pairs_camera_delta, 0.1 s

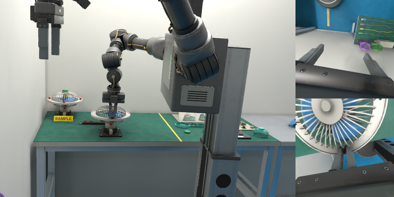R -181 89 1566, -7 97 22, 98 3 20, 11. L -254 -120 791, -7 97 22, 6 22 -97, 110. Base. Camera 1368, 7 -97 -22

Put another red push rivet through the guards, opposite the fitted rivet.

R: position x=+0 y=+0 z=+0 grip=+11 | L: position x=+0 y=+0 z=+0 | base forward=+0 left=+0 turn_left=+0.0
